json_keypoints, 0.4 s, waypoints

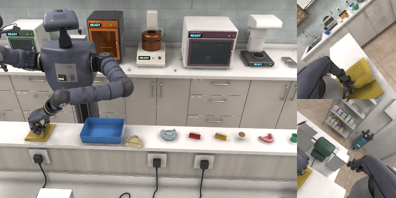R 511 -123 535, 0 0 -100, 100 0 0, 96, tips 15 -12 123, 21 106 124, 4 106 125, -13 107 122, -28 104 102. L 548 13 288, 0 -14 -99, 1 99 -14, 0, tips 17 -37 125, 22 -51 126, 8 -51 125, -13 -47 122, -28 -49 109. Camera 1392 542 1026, -83 -4 -55, -5 100 0
{"right": {"points": [511.5, -122.6, 655.1, 453.4, -122.5, 535.1, 569.4, -122.6, 535.0], "thumb": [14.9, -12.0, 123.1], "index": [21.1, 105.6, 124.2], "middle": [3.9, 106.3, 125.3], "ring": [-12.5, 106.7, 121.6], "little": [-28.2, 104.3, 102.2]}, "left": {"points": [548.3, 30.0, 406.4, 548.0, 23.1, 286.2, 547.8, 3.3, 289.0], "thumb": [16.6, -37.2, 124.7], "index": [22.4, -51.3, 126.0], "middle": [8.2, -50.6, 125.4], "ring": [-12.5, -46.6, 122.0], "little": [-27.6, -48.9, 109.4]}}

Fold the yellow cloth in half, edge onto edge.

{"right": {"points": [511.3, -123.2, 655.1, 453.2, -123.1, 535.1, 569.2, -123.1, 535.0]}, "left": {"points": [548.2, 34.3, 406.2, 548.0, 25.0, 286.2, 547.6, 5.2, 289.4], "thumb": [20.4, -76.3, 103.5], "index": [18.8, -27.9, 114.1], "middle": [5.3, -39.5, 119.2], "ring": [-12.5, -47.0, 122.0], "little": [-27.7, -49.2, 109.3]}}
